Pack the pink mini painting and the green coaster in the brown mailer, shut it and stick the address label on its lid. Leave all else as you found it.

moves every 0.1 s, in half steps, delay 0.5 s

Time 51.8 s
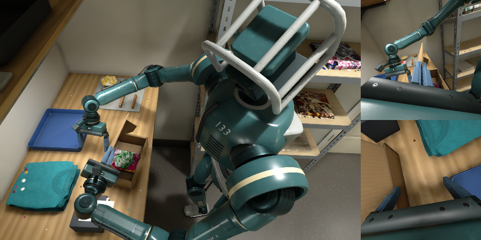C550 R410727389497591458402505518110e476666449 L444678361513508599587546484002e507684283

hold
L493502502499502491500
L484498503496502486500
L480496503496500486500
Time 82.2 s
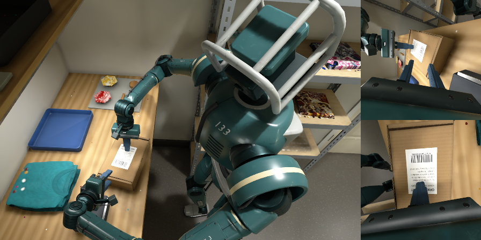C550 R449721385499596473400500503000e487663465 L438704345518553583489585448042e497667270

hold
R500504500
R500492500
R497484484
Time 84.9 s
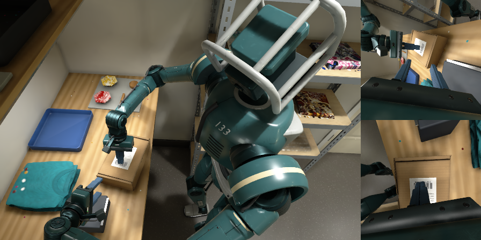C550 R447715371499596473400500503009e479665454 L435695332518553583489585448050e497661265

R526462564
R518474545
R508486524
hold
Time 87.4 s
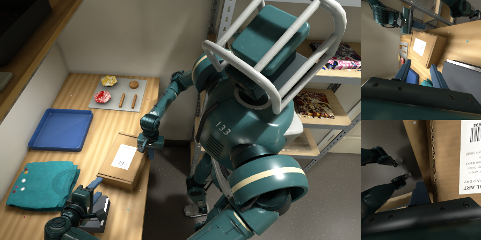C550 R475734384500598483401502511000e505682462 L435695333518553583488585448050e497661265

R482494504
R504480499
R521456495500500500510
R518426496500500500509
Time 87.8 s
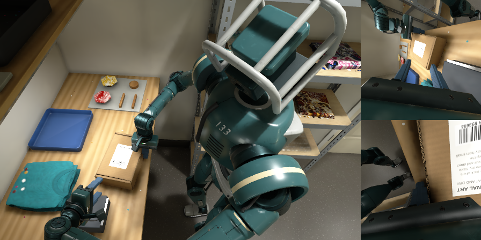C550 R468735386500598483401502511000e504682462 L435695333518553583488585448050e497661265

R503406503500500500526
R486400516e467468510
R476404527501500498540e466460513
R467408535
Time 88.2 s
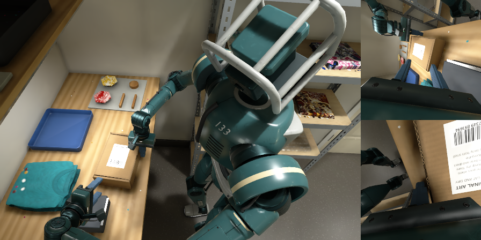C550 R467732386500598483401502511000e502681461 L435695333518553583489585448050e497661265

R467422535500500500534
R473442529
R483464519
R491484507
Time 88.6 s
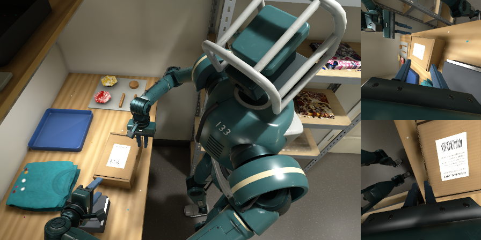C550 R465709389499599483401501511026e496674464 L435695333519553583489585448050e497661265

R497496501
hold
hold
hold
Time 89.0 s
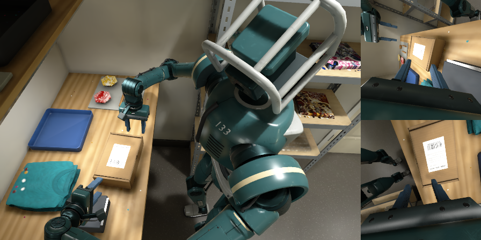C550 R459696395499599483401501511058e493669466 L435695333518553583488585448050e497661265

hold
hold
hold
hold
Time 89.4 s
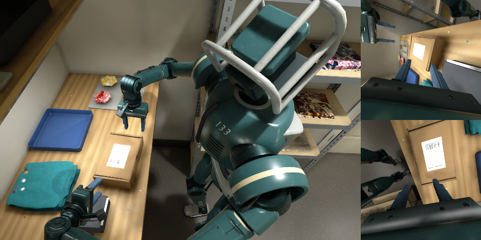C550 R459695396499599483401501511060e492668466 L435695333518553583488585448050e497661265

hold
hold
hold
hold
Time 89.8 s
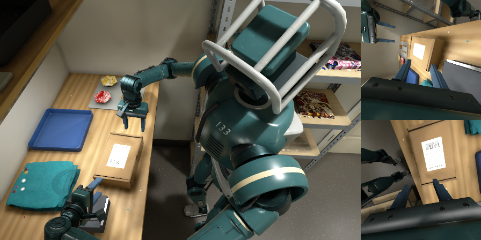C550 R459695396499599483401501511060e492668466 L435695333518553583488585448050e497661265

done
